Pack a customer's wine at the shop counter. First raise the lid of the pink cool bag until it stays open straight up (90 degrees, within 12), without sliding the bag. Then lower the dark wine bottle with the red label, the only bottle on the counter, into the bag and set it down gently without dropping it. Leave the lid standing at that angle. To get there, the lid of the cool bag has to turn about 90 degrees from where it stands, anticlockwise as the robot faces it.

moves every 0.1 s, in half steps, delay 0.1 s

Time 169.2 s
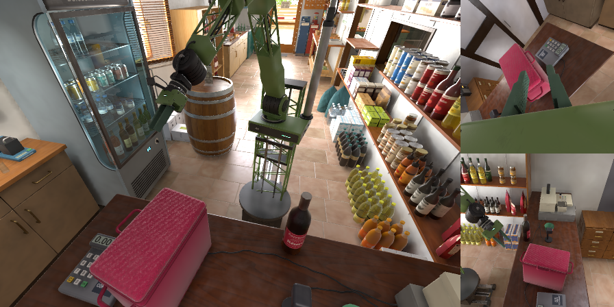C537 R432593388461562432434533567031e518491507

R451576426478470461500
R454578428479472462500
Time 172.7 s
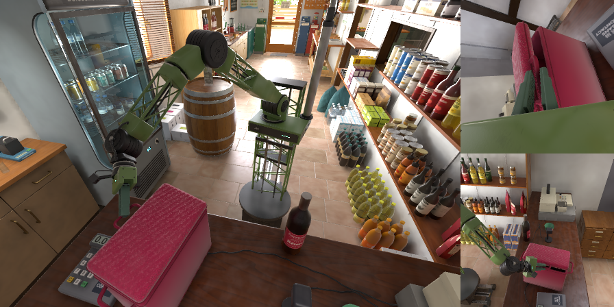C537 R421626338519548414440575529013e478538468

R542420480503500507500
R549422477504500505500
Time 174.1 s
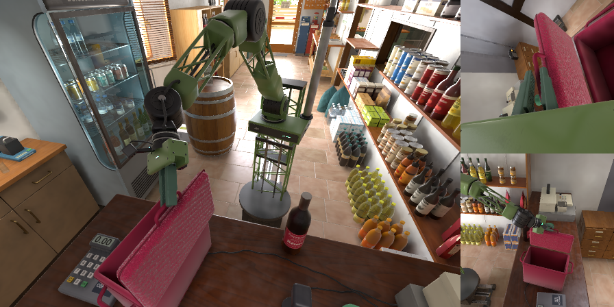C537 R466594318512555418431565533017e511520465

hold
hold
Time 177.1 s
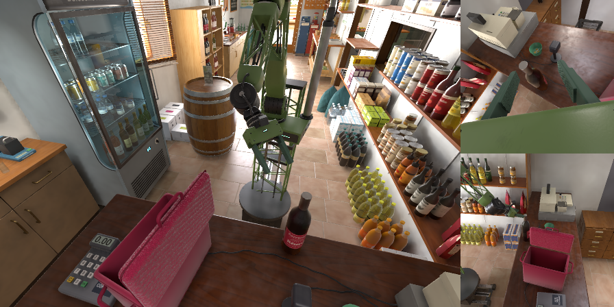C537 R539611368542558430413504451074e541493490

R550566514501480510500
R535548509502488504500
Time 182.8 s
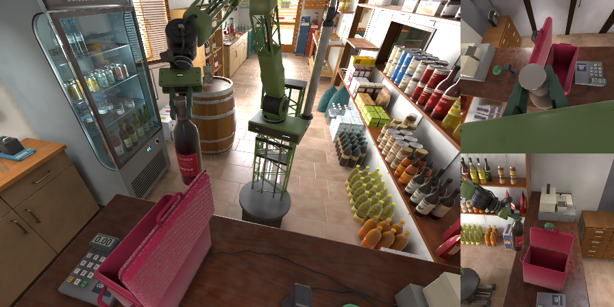C537 R461567365502560420400500497030e523490504

R447496402498512499500
R450496402500512500500
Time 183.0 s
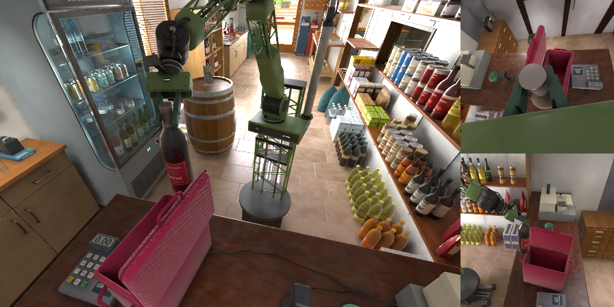C537 R455567354499560420400500502030e519496496

R450494402499510502500
R453494404499508502500
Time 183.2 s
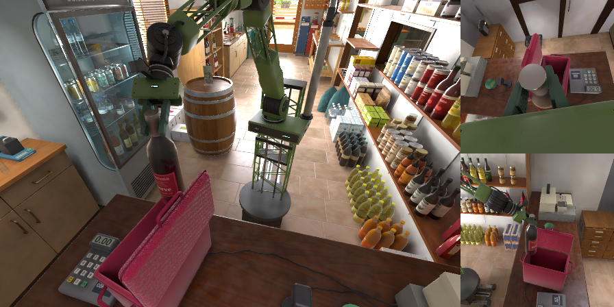C537 R450567344495560420400500506030e515502488

R459502410498506499500
R466508425498504499500
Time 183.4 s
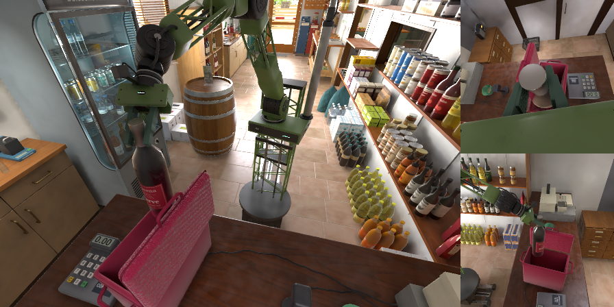C537 R445567334494560420400500508030e511508480

R477516448
R488520471
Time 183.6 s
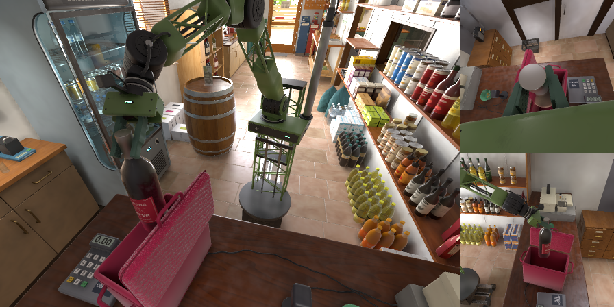C537 R442570328493560420400500509030e508513475

R498512489
hold
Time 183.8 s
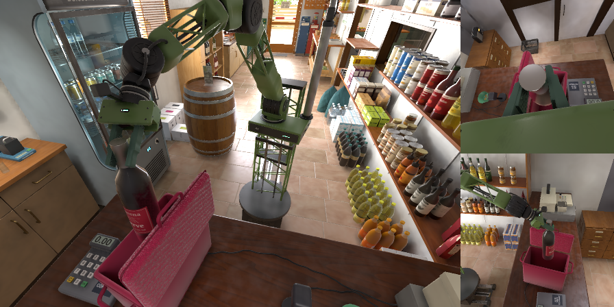C537 R441572326493560420400500509030e507515473

hold
hold
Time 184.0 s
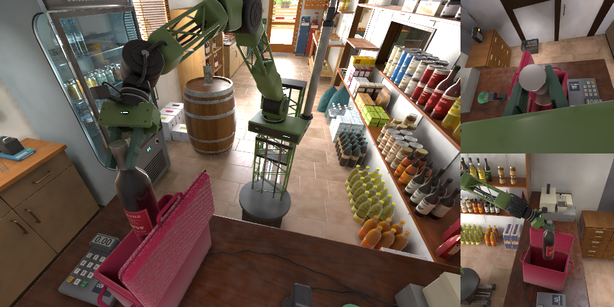C537 R442572326493560420400500509030e507515473

hold
hold
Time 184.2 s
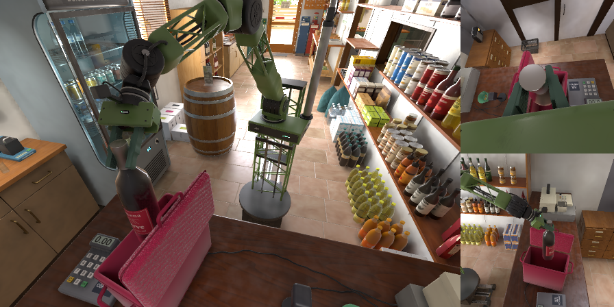C537 R442572326493560420400500509030e507515473

R503492502
hold
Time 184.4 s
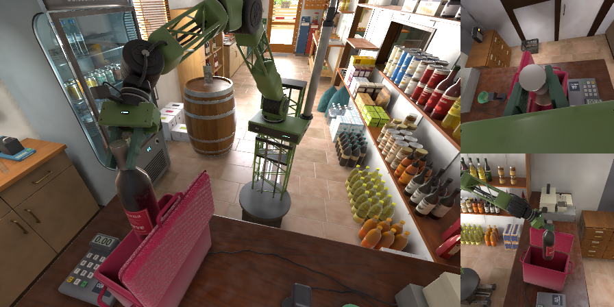C537 R442572326493560420400500509030e507515473

hold
hold
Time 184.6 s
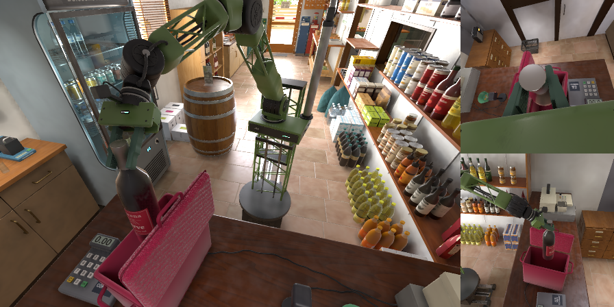C537 R442572326493560420400500509030e508515473

R501514503
R501538503
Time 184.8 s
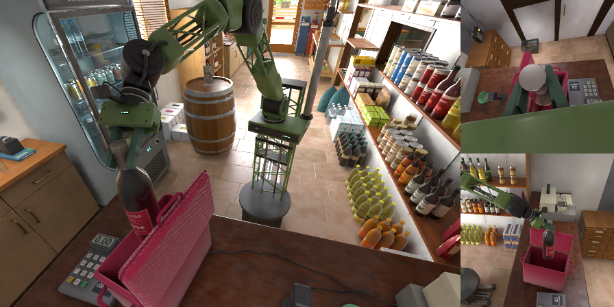C537 R442573326493560420400500509030e507515473

R502568501
R501586503501500498500
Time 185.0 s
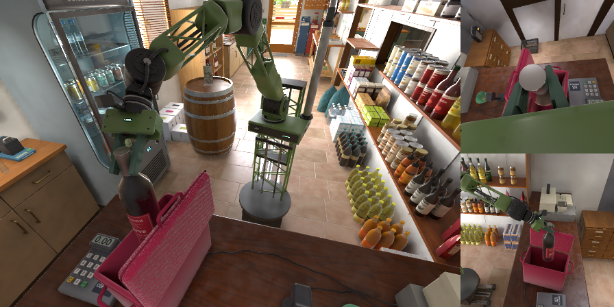C537 R442580326493560420400500509030e507516471

R502598504
R502602504
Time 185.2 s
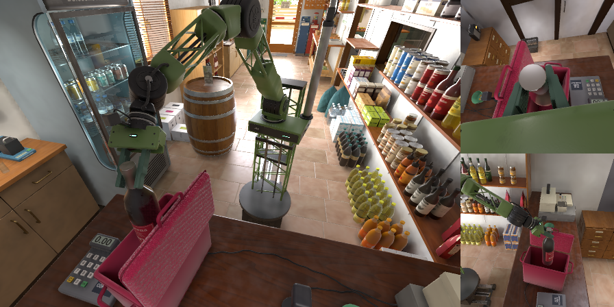C537 R442592325493560420400500509030e505519469

R502602504
R502602504
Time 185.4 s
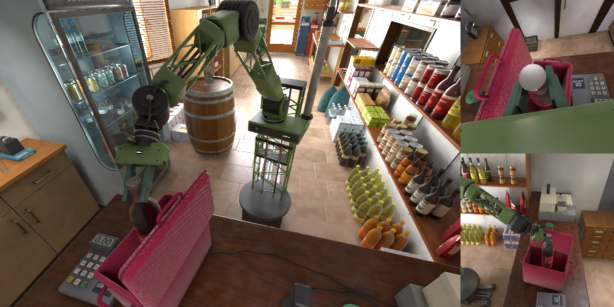C537 R442603325493560420400500509030e504522467

R501600506
R501594506
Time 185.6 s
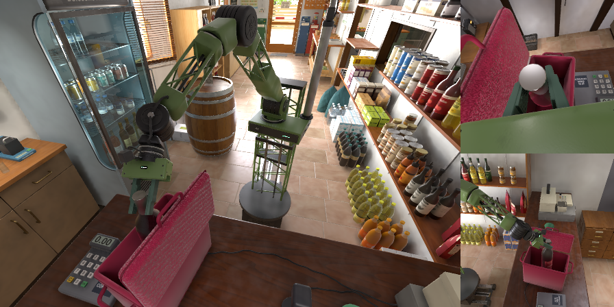C537 R442615326493560420400500509030e502525464

R502576504
R502560504
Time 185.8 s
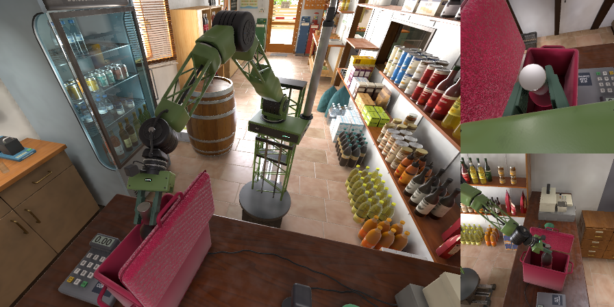C537 R442624325493560420400500509030e500529461

R502542504
R501532506
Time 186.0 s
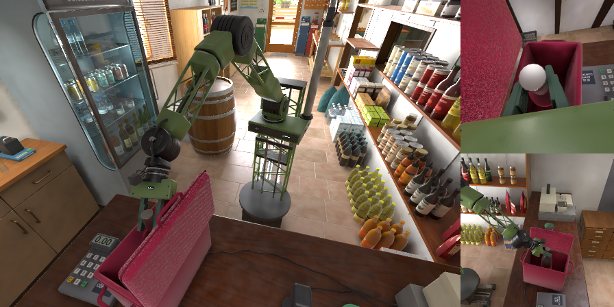C537 R442630325493560420400500509030e499531459

R502522504
R502516504
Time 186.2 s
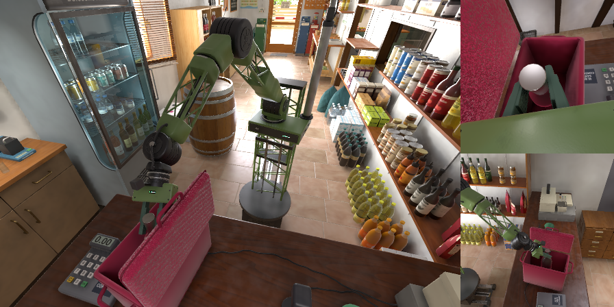C537 R442633326493560420400500509030e498533458

R501508503
R501504503
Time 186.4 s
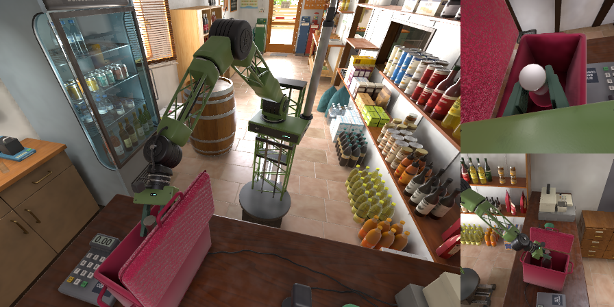C537 R442635325493560420400500509030e498533458

hold
hold
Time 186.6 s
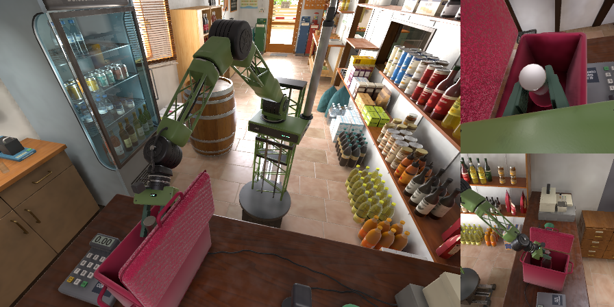C537 R442635326493560420400500509030e498533458

R501500503
hold
R501494503
hold
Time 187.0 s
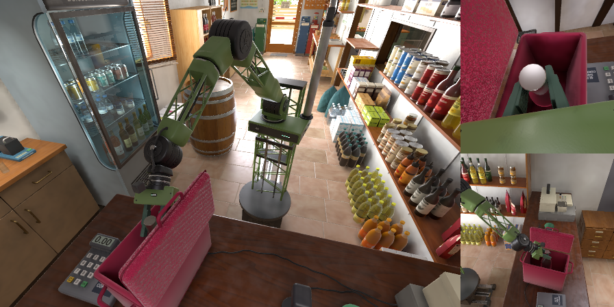C537 R442635326493560420400500509030e498533458

hold
hold
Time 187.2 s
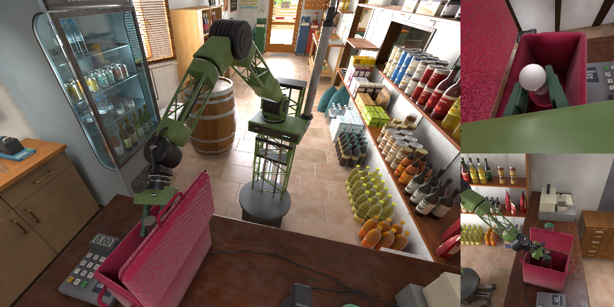C537 R442635326493560420400500509030e498533458

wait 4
R501494503500500500518
R502498501
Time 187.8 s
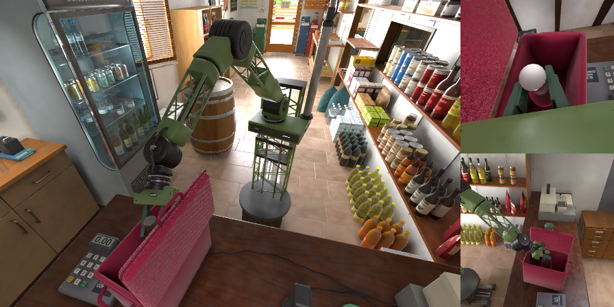C537 R442635326493560420400500509030e498533458

R502502501
hold
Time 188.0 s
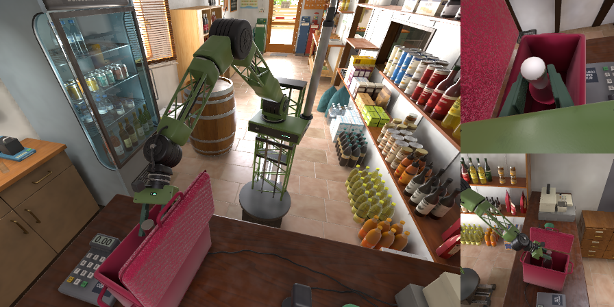C537 R442634326493560420400500509048e498533458

R500504500500500500511
R501494510
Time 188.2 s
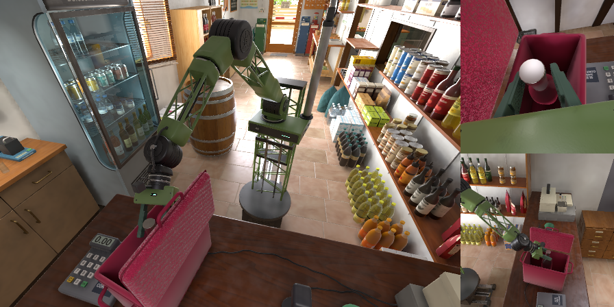C537 R442635326493560420400500509050e498533458

R501488520500500500510
R503472536
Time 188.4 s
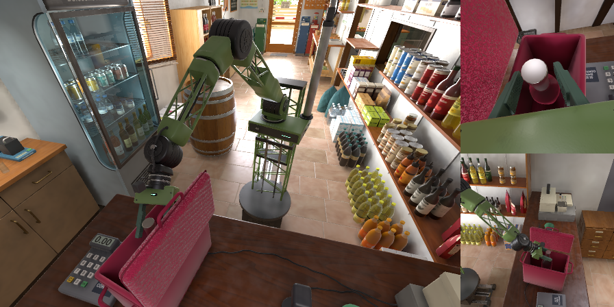C537 R442634327493560420400500509061e499532459

R506454549500500500506
R507436555
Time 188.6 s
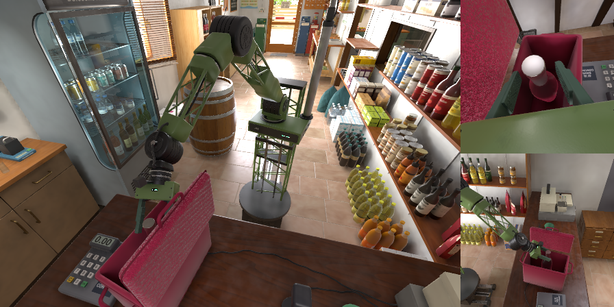C537 R442631331493560420400500509068e500527464

R507424555500500500506
R505422547
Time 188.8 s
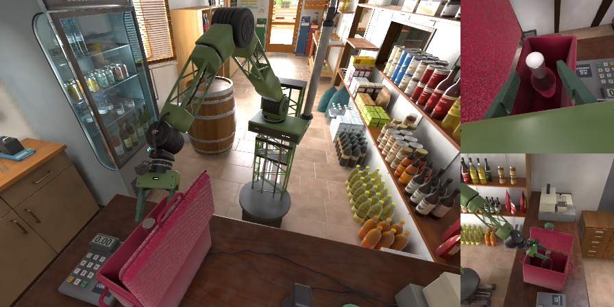C537 R443623337493560420400500509073e502520470

R503422538502500501503
R503434528
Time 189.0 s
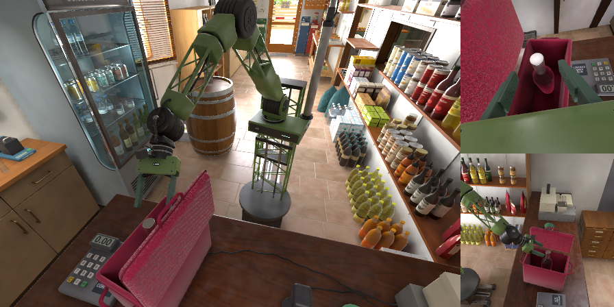C537 R443614342493560420400500509079e504515475

R502452518
R501472510
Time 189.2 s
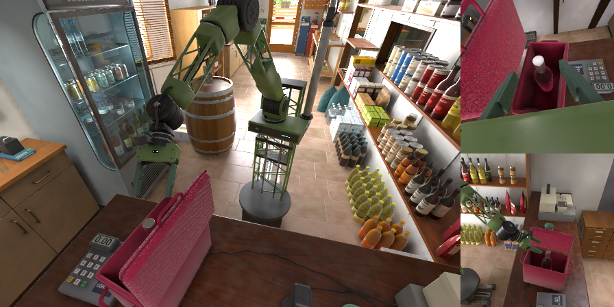C537 R444608345493560420400499509080e506512478

R501490503
R500498500
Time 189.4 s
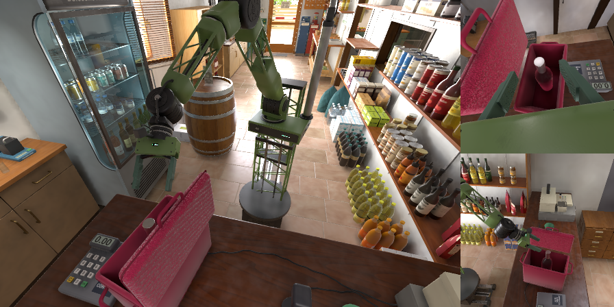C537 R444605346493560420400499509080e506511479

hold
hold
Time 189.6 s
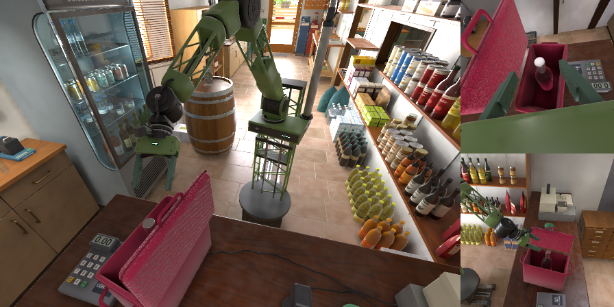C537 R444605346493560420400499509080e506511479

hold
hold
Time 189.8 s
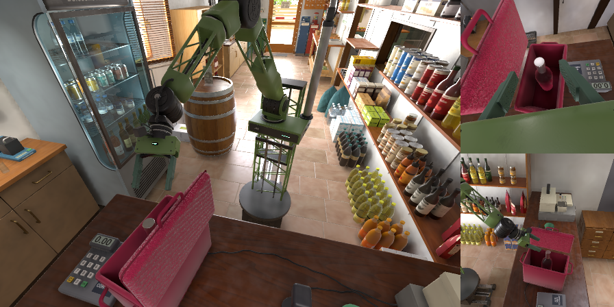C537 R444605346493560420400499509080e506511479

hold
R499500502
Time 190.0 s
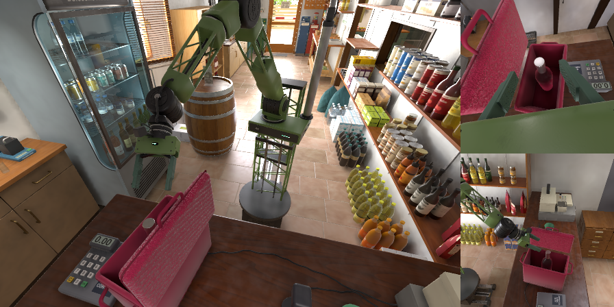C537 R444605346493560420400499509080e506511479

hold
hold
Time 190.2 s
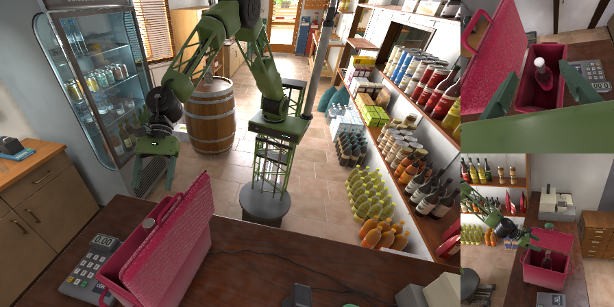C537 R444605346493560420400499509080e506511479

hold
hold
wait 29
done
